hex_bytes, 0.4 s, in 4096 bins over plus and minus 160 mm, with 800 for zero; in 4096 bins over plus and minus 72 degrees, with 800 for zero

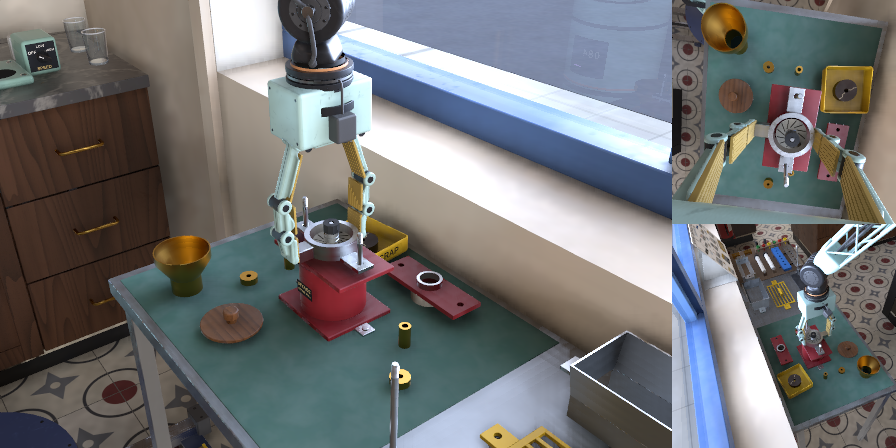R -29 541 925, -1 100 0, 81 0 58, 108. Base. Camera 677, -1 49 87, 100 2 0

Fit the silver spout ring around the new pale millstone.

7FD8028758038047FF4E3800800800
